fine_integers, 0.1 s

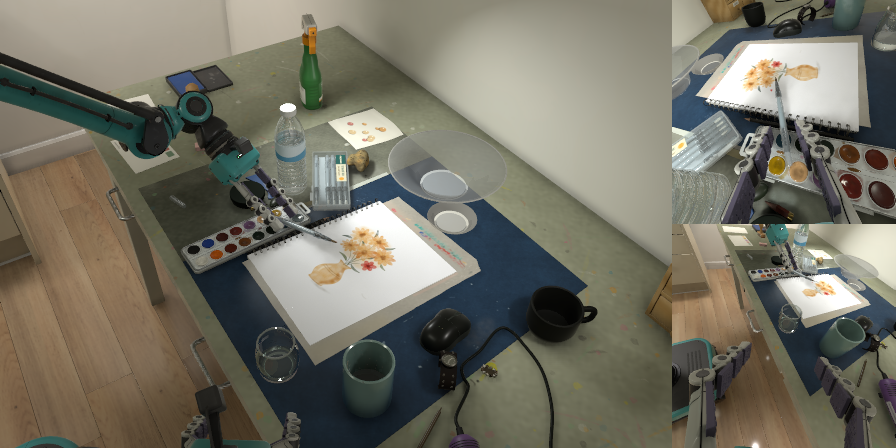R 525 -366 147, 42 64 -64, 83 -55 -1, 92. L 792 61 38, 33 -69 -65, -90 -43 0, 34. Camera 404 -768 868, 38 62 -69, 85 -53 0
52473,-36647,14660,-22324,-11923,-10380,9195,79228,6095,3782,21185,-13377,9795,3432

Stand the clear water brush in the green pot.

52472,-36648,14662,-22324,-11924,-10380,9196,79228,6074,3305,21201,-13380,9790,3430
